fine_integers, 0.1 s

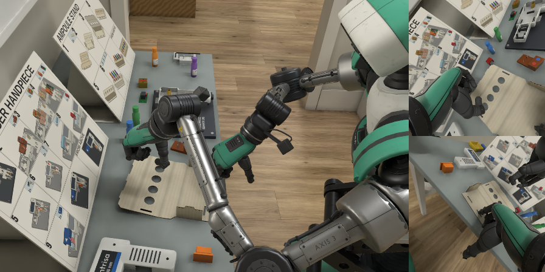R 431 83 16, -6 -2 -100, 82 57 -6, 71, tips 15 -12 123, 16 104 124, 6 44 74, -10 40 66, -22 39 60. L 609 147 90, -7 2 -100, -95 31 8, 13, tips 16 -25 106, 18 -63 105, 6 -44 74, -10 -40 66, -22 -39 59. Base. Camera 346 774 723, 17 -76 -63, -96 -27 6
43054,8293,1588,-14332,-27467,635,7083,1523,-1178,12307,1621,10419,12432,641,4392,7442,-980,4001,6640,-2170,3910,5982,60880,14682,9037,18135,-25069,-981,1347,1637,-2467,10635,1836,-6273,10491,621,-4356,7413,-966,-3984,6563,-2163,-3885,5949,0,0,0

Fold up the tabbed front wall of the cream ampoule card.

42999,8102,461,-14241,-27264,1349,6937,1547,-1155,12362,1672,10124,12558,642,4399,7441,-987,3999,6598,-2154,3910,5985,61057,14720,8912,18087,-25042,-1029,1681,1640,-2457,10636,1705,-6840,10756,616,-4282,7412,-977,-4053,6528,-2086,-3899,5878,13,-17,-4
